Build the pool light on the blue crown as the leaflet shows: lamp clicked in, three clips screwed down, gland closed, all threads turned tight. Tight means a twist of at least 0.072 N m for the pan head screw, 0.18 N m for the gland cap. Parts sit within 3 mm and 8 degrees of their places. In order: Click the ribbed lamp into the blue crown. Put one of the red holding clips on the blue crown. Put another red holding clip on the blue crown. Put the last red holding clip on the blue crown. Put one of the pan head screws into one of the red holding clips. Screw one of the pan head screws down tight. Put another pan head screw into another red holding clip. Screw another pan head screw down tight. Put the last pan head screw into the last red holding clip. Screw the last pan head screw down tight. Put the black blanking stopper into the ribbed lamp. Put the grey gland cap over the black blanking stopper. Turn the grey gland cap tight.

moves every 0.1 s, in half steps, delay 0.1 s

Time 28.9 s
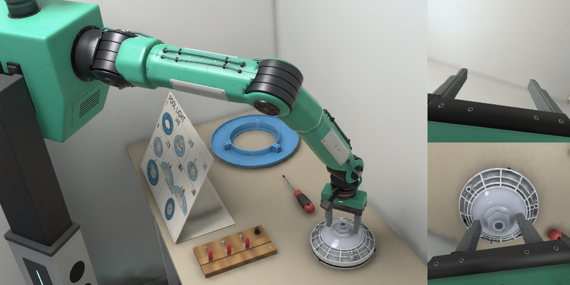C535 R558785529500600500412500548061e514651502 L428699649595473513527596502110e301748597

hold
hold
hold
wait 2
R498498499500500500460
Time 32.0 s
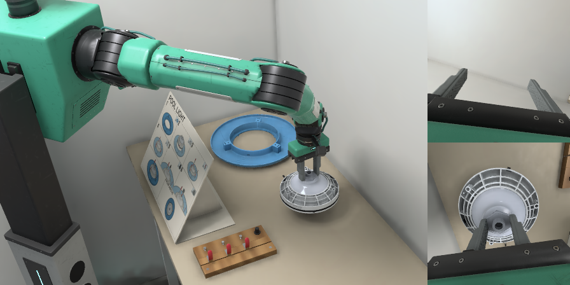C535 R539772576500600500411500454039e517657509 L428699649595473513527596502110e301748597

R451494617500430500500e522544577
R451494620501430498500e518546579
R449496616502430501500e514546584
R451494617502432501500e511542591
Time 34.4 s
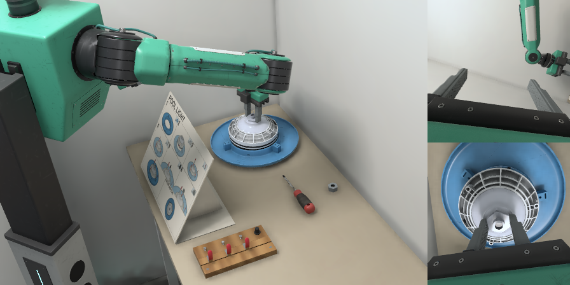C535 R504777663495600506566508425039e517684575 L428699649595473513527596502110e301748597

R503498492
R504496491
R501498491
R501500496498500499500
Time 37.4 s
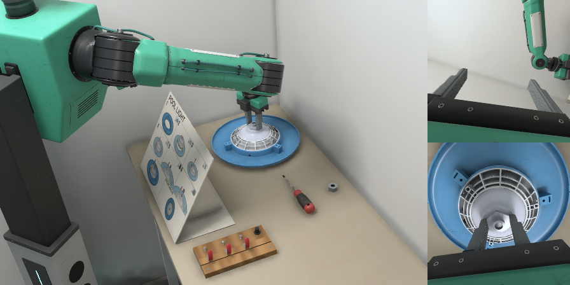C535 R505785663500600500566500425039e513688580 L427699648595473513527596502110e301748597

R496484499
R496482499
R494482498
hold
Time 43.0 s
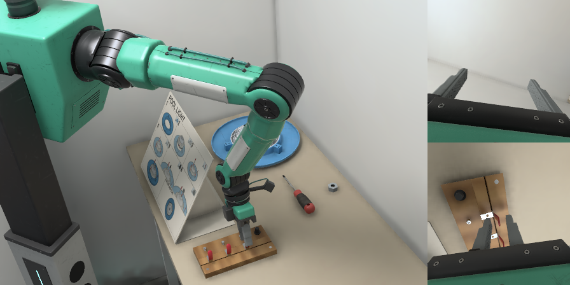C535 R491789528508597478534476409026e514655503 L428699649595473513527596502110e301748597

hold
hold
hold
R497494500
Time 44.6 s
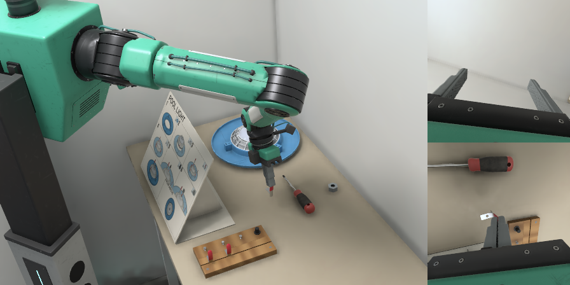C535 R513776574512597477546474415001e519661514 L428699649595473513527596502110e301748597

R522494628498482499500 L497498498
R520494627498482499500
R519492629500482497500
R517494628498484496500e504530606
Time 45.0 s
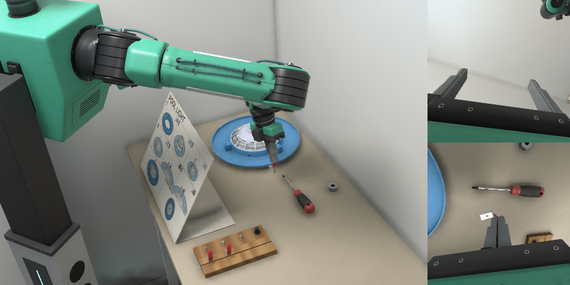C535 R518775601516596478556473422001e522671533 L428699649595473513527596502110e300748597

R518494630500484497500
R519492629500482497500
R518494623498482499500
R516498612498484499500
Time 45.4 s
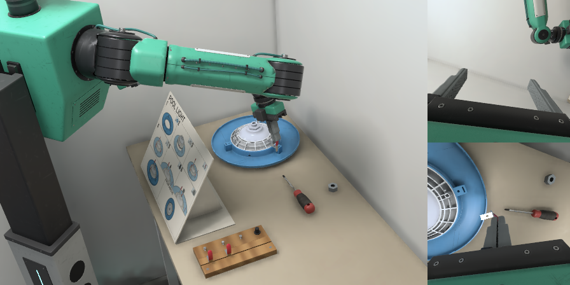C535 R522774629520596479565471430001e522677556 L428699649595473513527596502110e300748597

R510514576500490497500
R503530537501494498500
R500526510
hold
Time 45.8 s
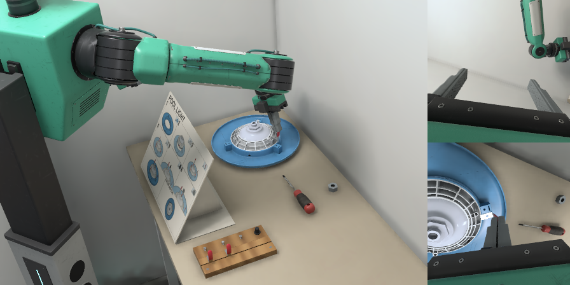C535 R524779643521595479570470435001e518682571 L428699649595473513527596502110e300748597

R498498499501500498500
hold
R497500500
R500508500
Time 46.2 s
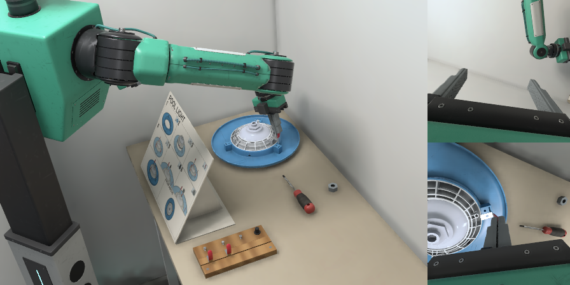C535 R525779643522595480570470435001e518683572 L428699648595473513527596502110e300748597

R500516500
R500518500
R498516499
R497518498e496506509
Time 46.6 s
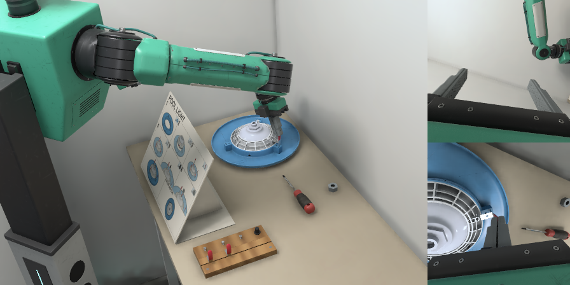C535 R525783643522595480570470435001e517684573 L428699649595473513527596502110e300748597

R497520498e495506511
R497514500
hold
hold
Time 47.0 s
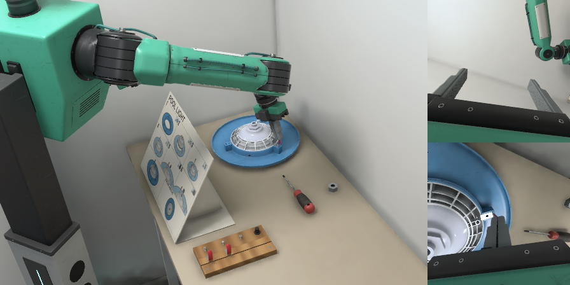C535 R525786643522595480570470435001e516686574 L428699649595473513527596502110e300748597

hold
R496498499
hold
hold
R497498500
hold
R497498500500500500525
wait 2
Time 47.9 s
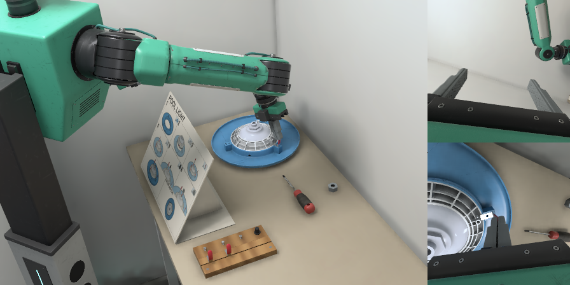C535 R525786643522595480570470435009e516686574 L428699649595473513527596502110e300748597

hold
R496494499
R493476503
R490456500
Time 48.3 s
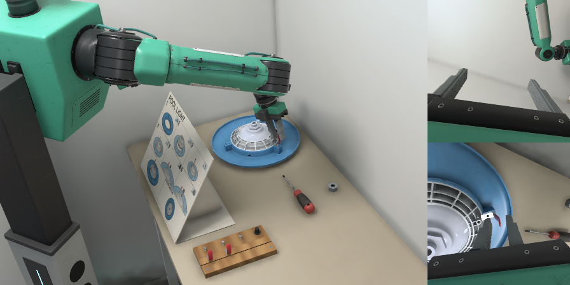C535 R525786644522595480570470435026e516686574 L428699649595473513527596502110e300748597

R488458469500504500500
R487474432502508501500
R488490396502512501500
R488496379502514501500
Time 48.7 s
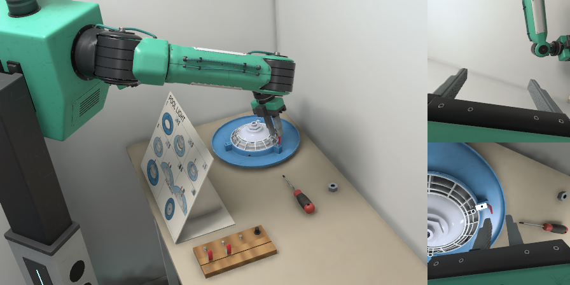C535 R523779638521596480568471433026e519682567 L428699649595473513527596502110e300748597

R485500372502516501500
R485500376502516501500e510470407
R483500375500516500500
R485498376500514500500
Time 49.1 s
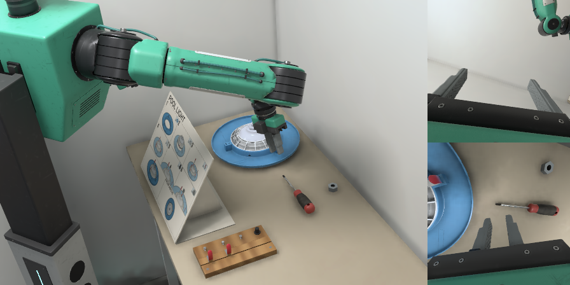C535 R520779612518596479560472425026e523676545 L428699648595473513527596502110e300748597

R486498375500514503500
R484500374500516503500
R484500374502516501500
R484500374502514501500
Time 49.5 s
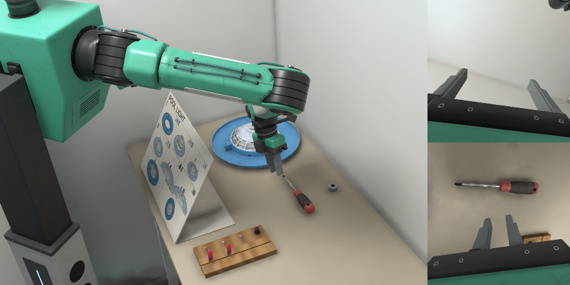C535 R518779585515596478552473419026e521669525 L428699649595473513527596502110e301748597

R480498376502514501500
R478498376500516500500
R470500376500516500500
R462500380502514501500
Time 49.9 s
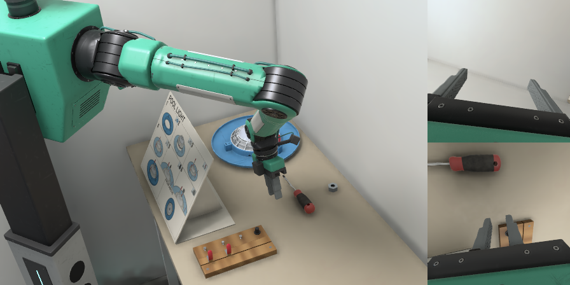C535 R514779559512597477543475413026e517658508 L428699649595473513527596502110e301748597

R452500385502514501500
R438500390502514501500
R420500409500510500500
R403500429500504500500
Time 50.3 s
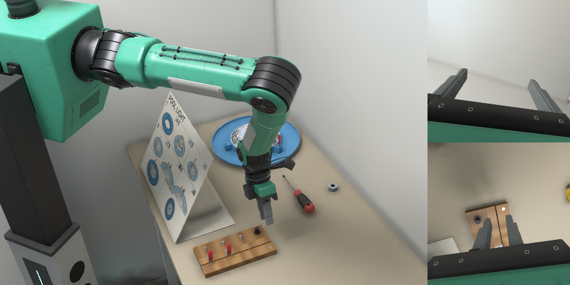C535 R505780535509597478534476409026e512648499 L428699648595473513527596502110e301748597

R394500459
R396502485
R421510498
R449516503
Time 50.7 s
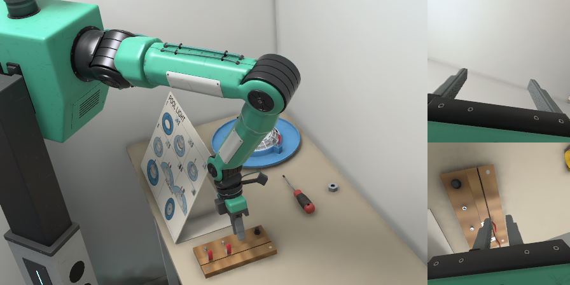C535 R484780525508597478532476408026e512648499 L428699649595473513527596502110e301748597

R474512501500500500500
hold
hold
hold
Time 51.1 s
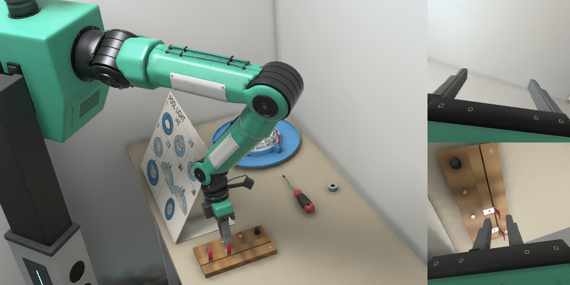C535 R477783525508597478532476408026e514654502 L428699649595473513527596502110e301748597

hold
hold
R500500500
hold
hold
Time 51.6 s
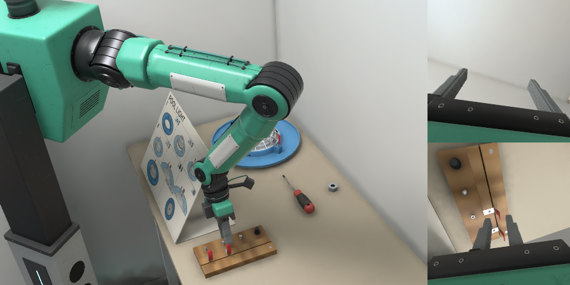C535 R477783525508597478532476408026e514654502 L428699649595473513527596502110e301748597

hold
R499510494
R500522490500498500500
R500528490
R499524492
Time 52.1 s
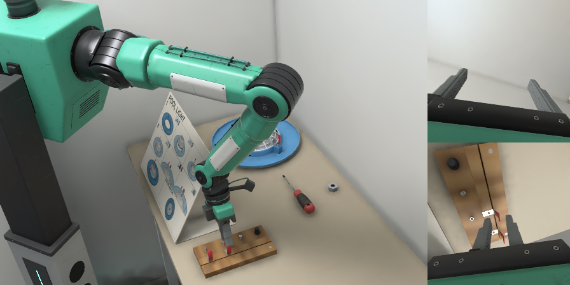C535 R478785524508597478532476408026e514655503 L428699649595473513527596502110e301748597

R498514496
hold
hold
hold
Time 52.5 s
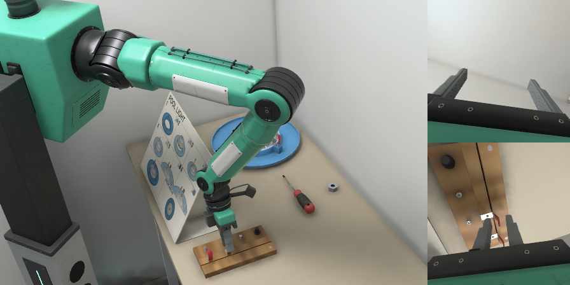C535 R478789523508597478533476409026e515658504 L428699649595473513527596502110e301748597

R498498499500500500474
hold
hold
hold
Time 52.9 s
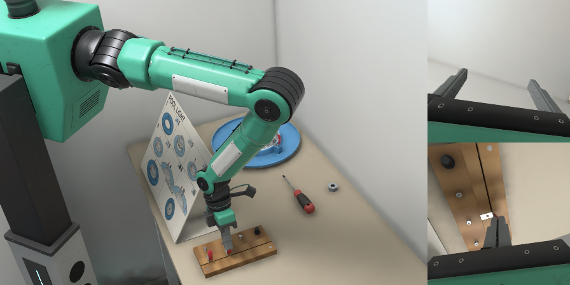C535 R478789523508597478533476409001e515658504 L428699649595473513527596502110e301748597

R497484500
R498456499
R520442499
R557446499e474432454
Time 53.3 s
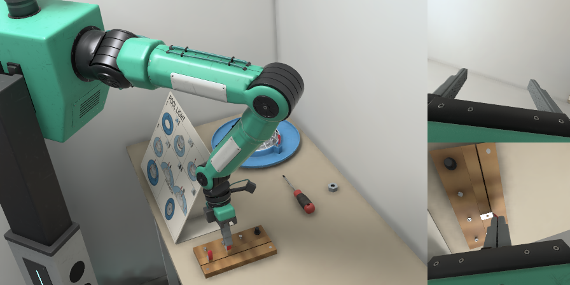C535 R478783523508597477533476409001e514654502 L428699649595473513527596502110e301748597

R587460515
R597478547
R582490578500508500500
R554494607498522499500
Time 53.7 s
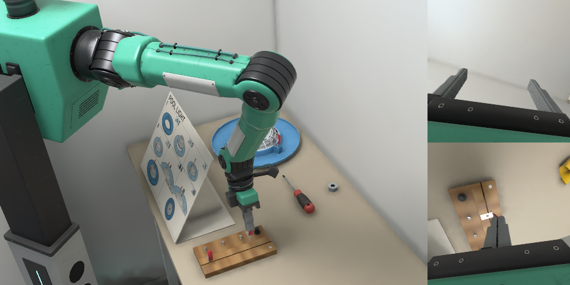C535 R496776529508597478532476408001e510644495 L428699648595473513527596502110e301748597

R524496622498536499500
R500496628498544499500
R484494626498548499500
R476494627500550500500
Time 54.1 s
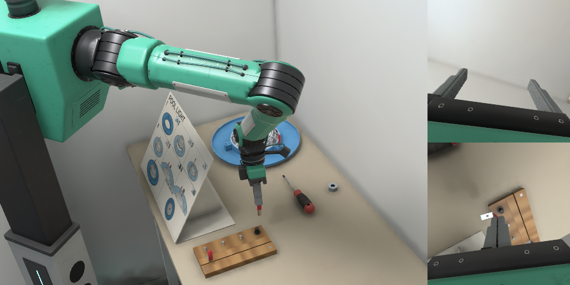C535 R501776555502597475507475403001e515654504 L428699649595473513527596502110e301748597

R470494628500550500500
R467494626498548499500e523552588
R467494626498548499500
R467496626500550500500
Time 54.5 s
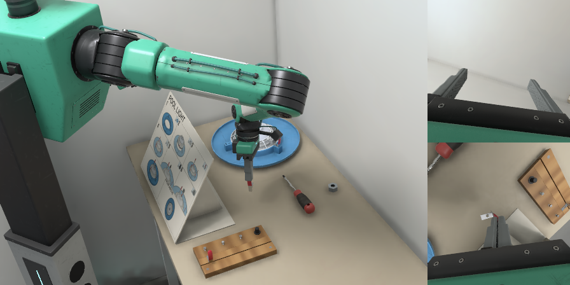C535 R496775582493596475472474408001e520666521 L428699649595473513527596502110e301748597

R464496627500550500500
R464494627500550500500
R466494628500550500500
R467494626502548501500
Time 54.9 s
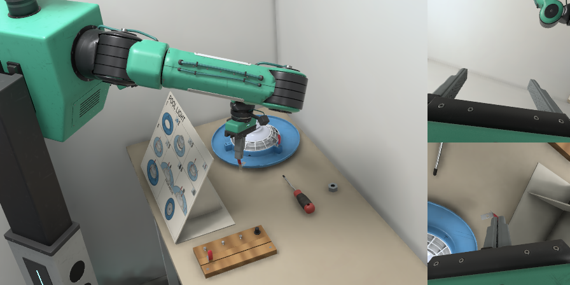C535 R489775609484596478441473424001e522676540 L428699649595473513527596502110e300748597

R467494629502548501500e488534592
R467494626499550502500e484530594
R467496626499548502500e478530593
R469496620502546501500e475528583
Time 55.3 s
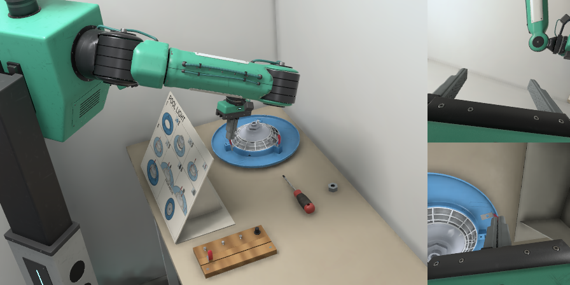C535 R482774636476596484418471450001e520684559 L428699649595473513527596502110e301748597

R475506597502538501500
R483524559500524500500
R491530523501510498500
R497516505
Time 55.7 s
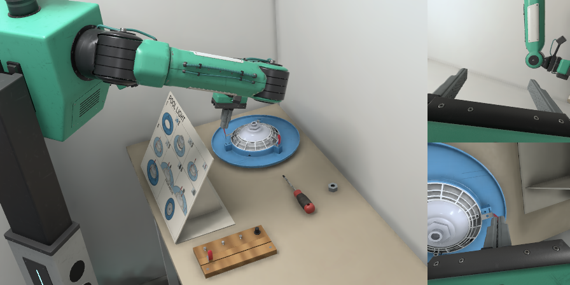C535 R478777654472596490409471470001e515690574 L428699649595473513527596502110e301748597

hold
hold
R498498499500500500500
R497504500
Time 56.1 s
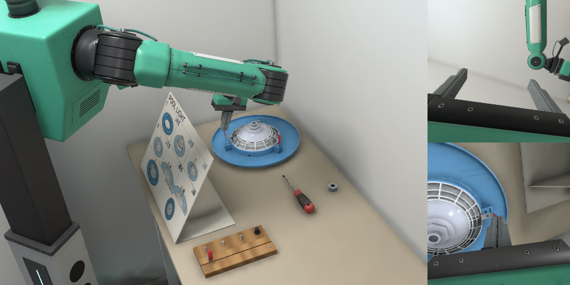C535 R478778654473596491409471471001e514691575 L428699648595473513527596502110e301748597

R497514500
R497520500
R496518499
R496518499502500501500
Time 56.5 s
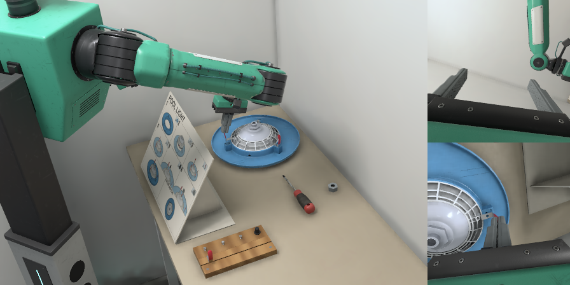C535 R478782654472596491409471471001e513692575 L428699649595473513527596502110e301748597

R498522499
R498518499500500500500
hold
hold
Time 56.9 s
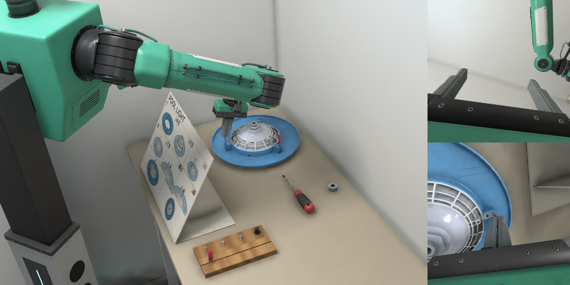C535 R478786654472596491409470471001e512695576 L428699648595473513527596502110e301748597

hold
hold
R500502500
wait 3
R500502500500500500525
hold
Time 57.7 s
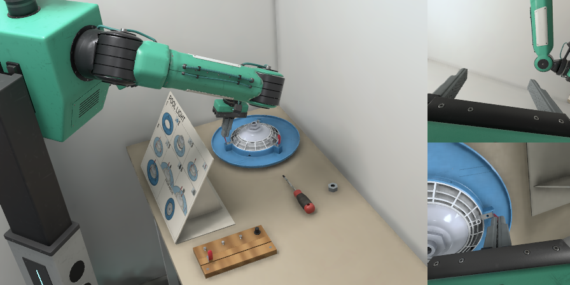C535 R478786654472596491409470471001e512695576 L428699649595473513527596502110e301748597

R498500499
hold
R497492498
R502474501
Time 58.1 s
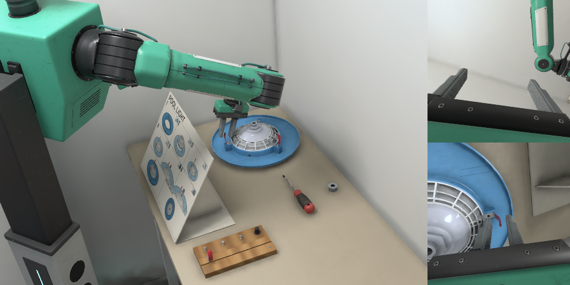C535 R479786654472595491409470471026e512695576 L428699649595473513527596502110e301748597

R510456497500498500500
R515460464500490500500
R517478424500478500500e525472447
R522494390501470498500e528470426
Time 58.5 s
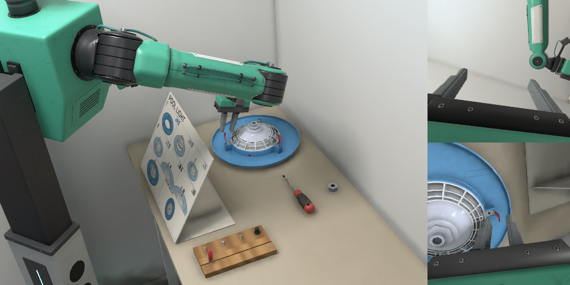C535 R481780652472596490410470468026e514691573 L428699649595473513527596502110e301748597

R524496377501466498500e527468414
R524500370498464499500e522470410
R526498374500464500500e517466414
R525500375500464500500
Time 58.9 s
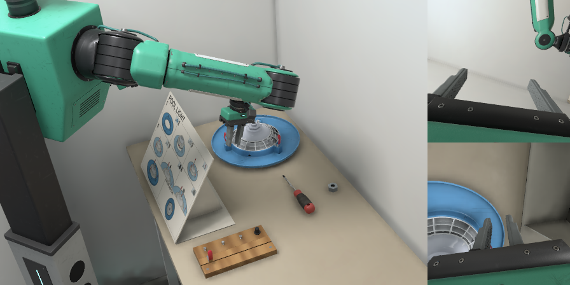C535 R486779627476596485420472447026e520685555 L428699648595473513527596502110e301748597

R527500372501464498500
R524500373500464497500
R525498371500464497500
R524498373500464500500
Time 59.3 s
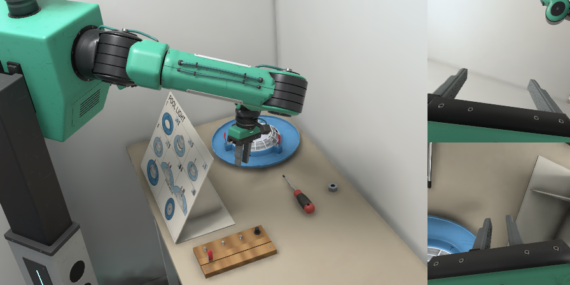C535 R492779601482596480436473428026e522676535 L428699649595473513527596502110e300748597

R527498372500464500500
R526498374500464500500
R523500371500464500500
R519498373501464498500
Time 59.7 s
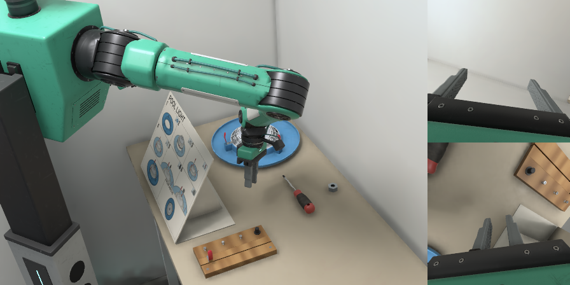C535 R498779574488596476457473414026e520666518 L428699649595473513527596502110e300748597

R512498373501464498500
R499498374501464498500
R484500374500464500500
R461500382500462500500
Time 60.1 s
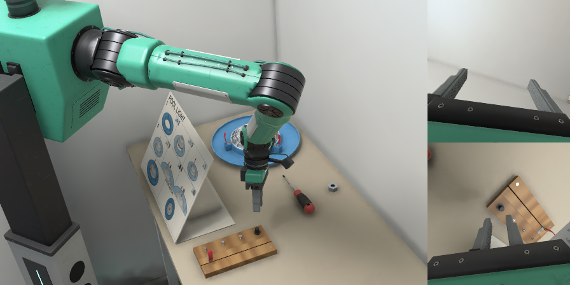C535 R501779547495597475481475405026e515653504 L428699648595473513527596502110e300748597

R440498394501462498500
R415498415501464498500
R395498437500464500500
R387500466500464500500
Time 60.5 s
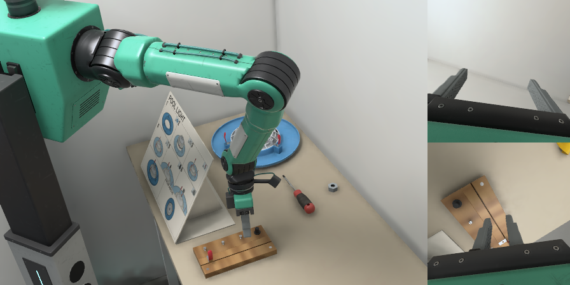C535 R489779525502597476508476403026e512645498 L428699648595473513527596502110e301748598

R390502483500466500500
R415510496501476498500
R448516500501486498500
R474512501500494500500
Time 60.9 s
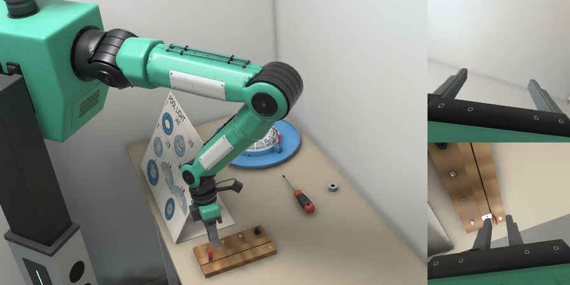C535 R467780520507597477530476408026e514655502 L428699649595473513527596502110e301748597

hold
R497500498
hold
R498500499
